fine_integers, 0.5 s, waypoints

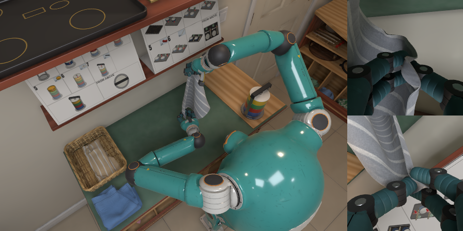R 467 12 449, 57 -1 -82, 49 81 33, 0, tips 0 5 142, 12 14 143, -12 9 148. L 475 47 165, 87 -31 -37, 34 94 0, 0, tips 0 6 146, 12 -4 148, -12 -1 145. Base. Camera -76 447 1148, 48 -29 -83, -55 -83 -3
46732,1245,44871,7881,24237,2328,0,0,490,14194,1152,1372,14343,-1151,867,14810,47472,4742,16533,3378,19255,-2265,0,0,645,14555,1152,-373,14799,-1151,-84,14526,0,0,0

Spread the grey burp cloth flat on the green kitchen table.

46600,461,44113,9088,24670,2466,0,0,2693,12568,1152,18,13705,-1152,-2019,13190,47309,5873,17554,4414,19709,-2575,0,0,-2404,12480,1152,2389,13128,-1151,2026,13257,0,1,0
